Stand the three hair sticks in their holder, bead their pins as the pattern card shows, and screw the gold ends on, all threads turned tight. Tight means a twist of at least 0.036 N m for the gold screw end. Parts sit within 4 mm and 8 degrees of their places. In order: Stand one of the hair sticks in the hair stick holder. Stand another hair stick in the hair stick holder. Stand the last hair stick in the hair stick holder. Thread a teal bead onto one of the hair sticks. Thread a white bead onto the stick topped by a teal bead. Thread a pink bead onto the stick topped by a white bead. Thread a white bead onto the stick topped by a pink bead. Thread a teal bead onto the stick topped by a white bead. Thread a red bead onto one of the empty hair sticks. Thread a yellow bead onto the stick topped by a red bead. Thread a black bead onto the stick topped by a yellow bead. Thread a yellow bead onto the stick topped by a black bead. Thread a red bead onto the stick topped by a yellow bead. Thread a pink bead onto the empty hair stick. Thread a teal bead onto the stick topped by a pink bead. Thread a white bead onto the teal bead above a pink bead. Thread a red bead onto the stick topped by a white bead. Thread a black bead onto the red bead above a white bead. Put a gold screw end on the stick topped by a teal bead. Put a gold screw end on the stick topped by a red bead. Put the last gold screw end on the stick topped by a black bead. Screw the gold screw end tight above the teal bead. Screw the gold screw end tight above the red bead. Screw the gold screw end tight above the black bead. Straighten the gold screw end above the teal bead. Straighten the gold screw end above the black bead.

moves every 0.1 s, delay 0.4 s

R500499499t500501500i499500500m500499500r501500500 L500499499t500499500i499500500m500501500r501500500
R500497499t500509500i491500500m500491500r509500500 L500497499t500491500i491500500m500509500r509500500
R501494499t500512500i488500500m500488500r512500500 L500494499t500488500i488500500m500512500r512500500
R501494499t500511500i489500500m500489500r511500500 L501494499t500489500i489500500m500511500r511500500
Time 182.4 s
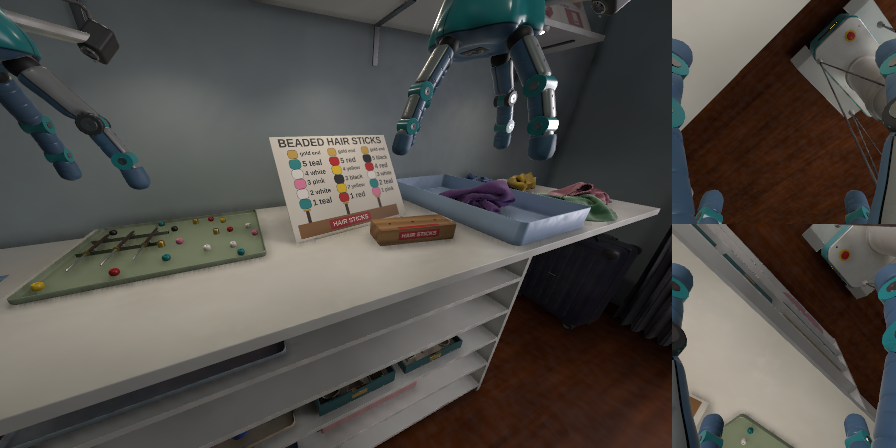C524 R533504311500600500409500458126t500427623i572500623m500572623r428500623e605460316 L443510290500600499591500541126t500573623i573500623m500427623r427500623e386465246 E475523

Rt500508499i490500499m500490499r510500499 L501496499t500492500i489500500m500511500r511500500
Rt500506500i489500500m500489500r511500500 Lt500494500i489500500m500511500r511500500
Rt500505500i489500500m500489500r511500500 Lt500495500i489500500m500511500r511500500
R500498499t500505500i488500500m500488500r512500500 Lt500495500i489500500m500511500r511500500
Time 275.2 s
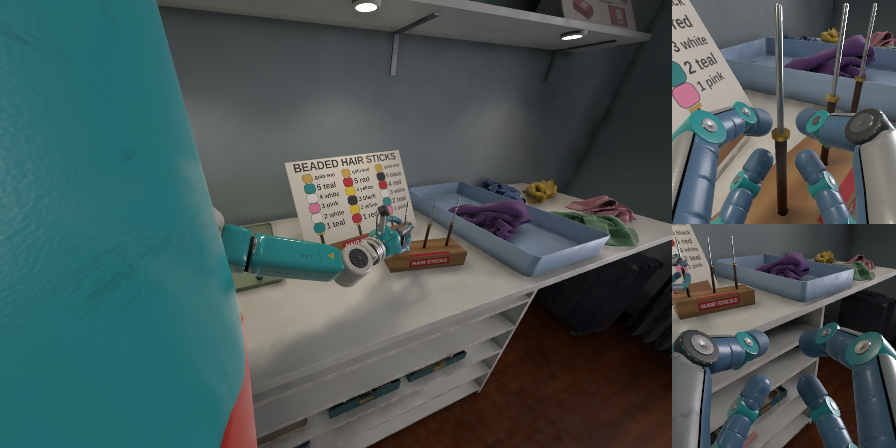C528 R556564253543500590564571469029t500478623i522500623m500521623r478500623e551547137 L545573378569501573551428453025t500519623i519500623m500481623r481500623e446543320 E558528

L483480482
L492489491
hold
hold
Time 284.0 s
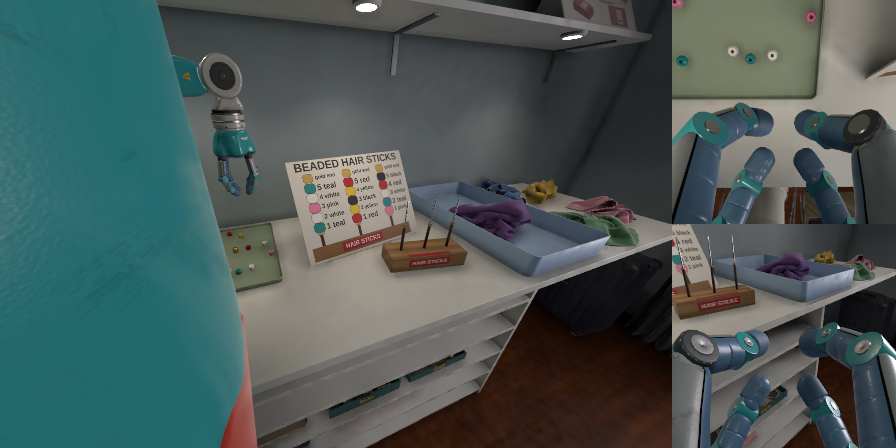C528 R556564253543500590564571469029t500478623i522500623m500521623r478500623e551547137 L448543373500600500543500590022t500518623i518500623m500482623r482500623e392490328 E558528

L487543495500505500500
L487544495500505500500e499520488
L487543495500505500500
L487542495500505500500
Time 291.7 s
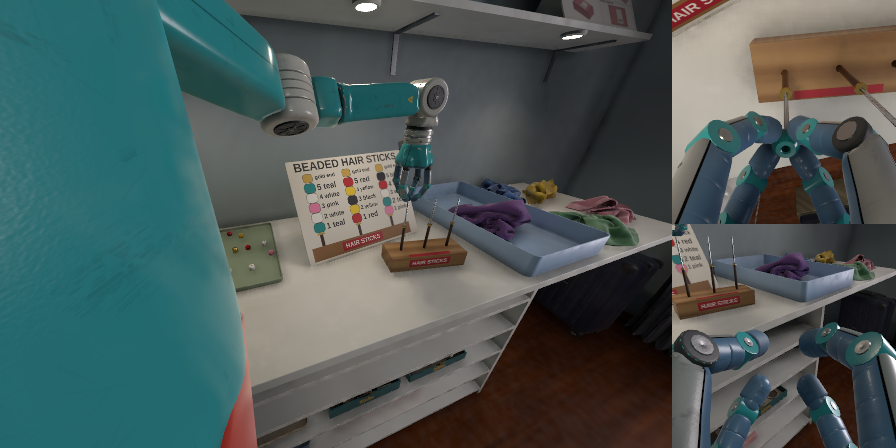C528 R556564253543500590564571469029t500478623i522500623m500521623r478500623e551547137 L547551382500600500566500575012t500512623i511500623m500487623r486500623e481498352 E558528

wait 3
L499498499
Lt500494497i494501497m499507497r506501497
hold
hold
L499510499
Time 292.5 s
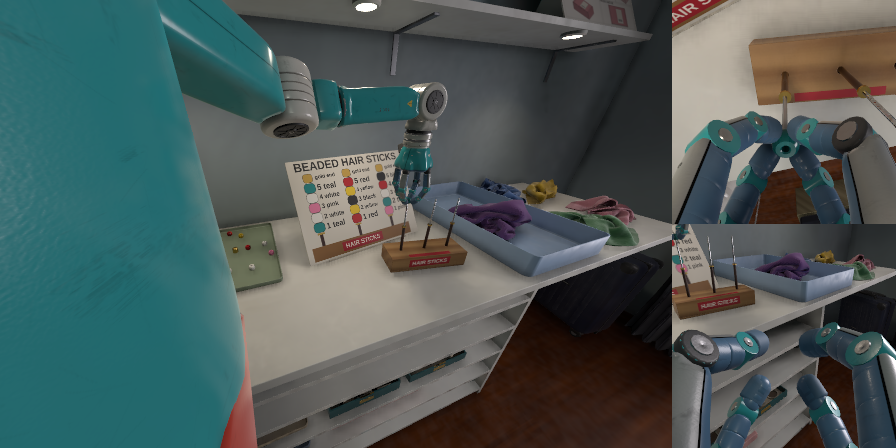C528 R556564253543500590564571469029t500478623i522500623m500521623r478500623e551547137 L547553382500600500566500575012t500512623i511500623m500487623r486500623e482498352 E558528

L499522498
L499529498
L500528499
L500525498
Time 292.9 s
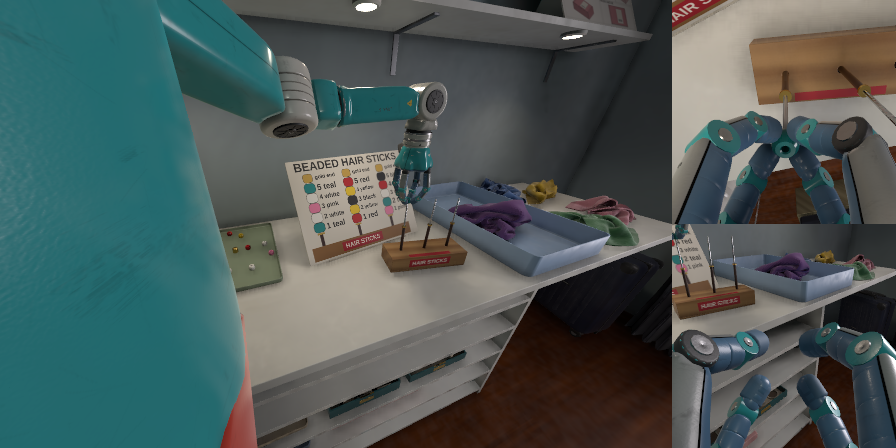C528 R556564253543500590564571469029t500478623i522500623m500521623r478500623e551547137 L547553382500600500566500575012t500512623i511500623m500487623r486500623e481498352 E558528

L499518498
L499509498
hold
Li494501497m499507497r506501498
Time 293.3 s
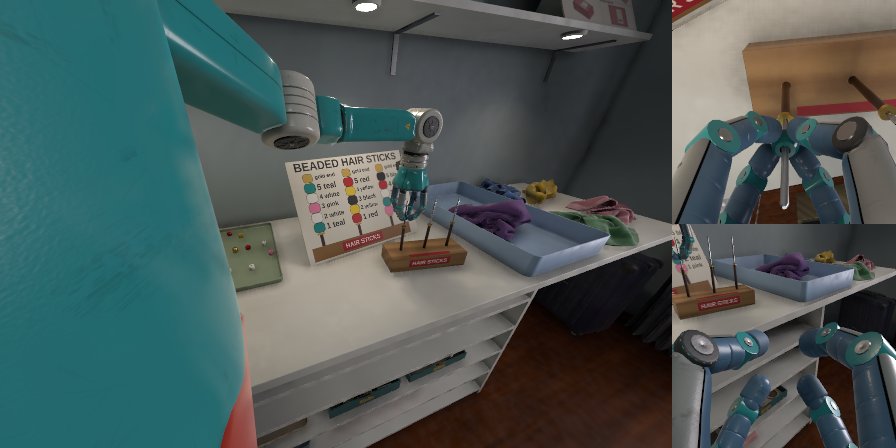C528 R556564253543500590564571469029t500478623i522500623m500521623r478500623e551547137 L547566381500600500566500575012t500512623i511500623m500487623r486500623e482503349 E558528

Li494501497m499507497r506501498
Lt500496498i495500498m499505498r504500498
Lt500499499i498500499m500502499r502500499
L499498500t500501500i501500500m500499500r499500500
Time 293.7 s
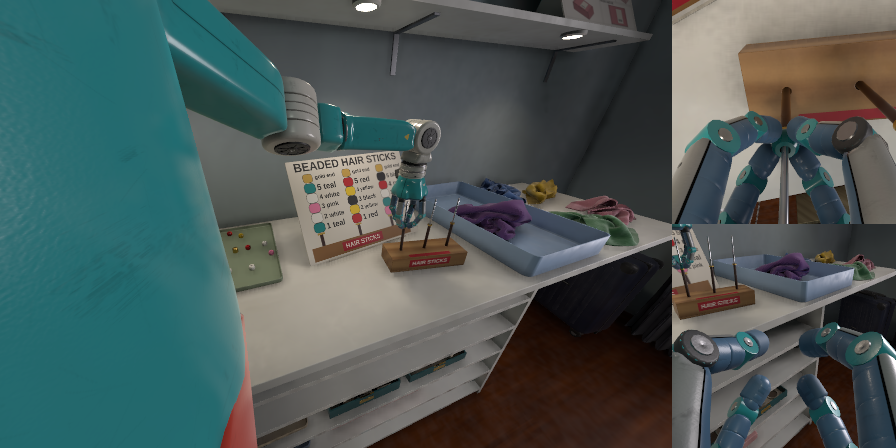C528 R556564253543500590564571469029t500478623i522500623m500521623r478500623e551547137 L547569380500600500566500575012t500512623i511500623m500487623r486500622e483505348 E558528

L500497500t500502500i502500500m500498500r498500500
L500497500t500503500i503500500m500497500r497500500
L500495500t500504500i504500500m500496500r496500500
L499491500t500505500i507500500m500495500r495500500
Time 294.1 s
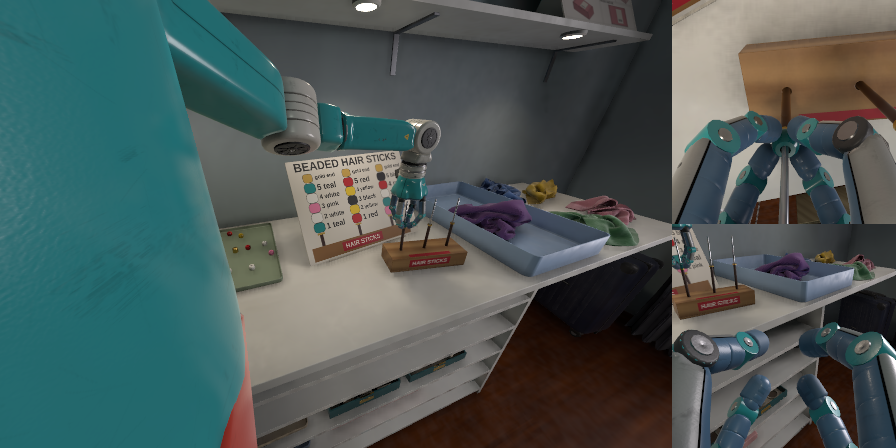C528 R556564253543500590564571469029t500478623i522500623m500521623r478500623e551547137 L547569380500600500566500575013t500513623i512500624m500486624r485500623e483505348 E558528

L499477500r498500500
L499462499i504500500m500498500e494490507
L498450498
L494448497
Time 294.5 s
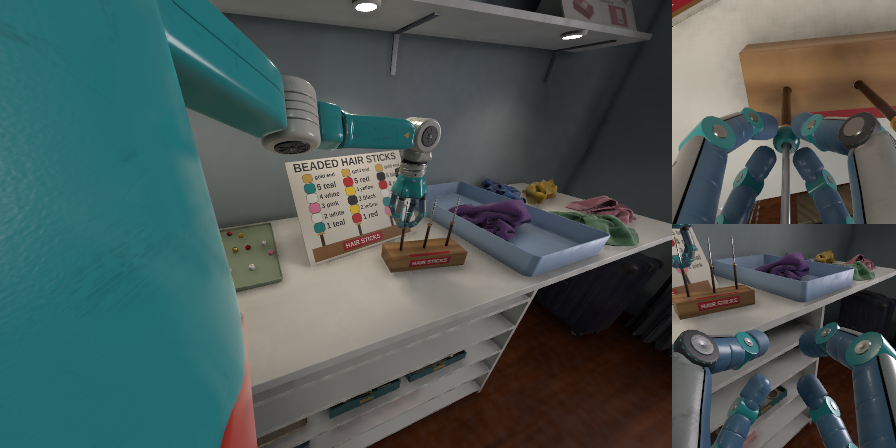C528 R556564253543500590564571469029t500478623i522500623m500521623r478500623e551547137 L547568381500600500566500575020t500517623i515500624m500483624r482500623e483505348 E558528

L480456492
L464468486
L453478482
L450482481500500500500
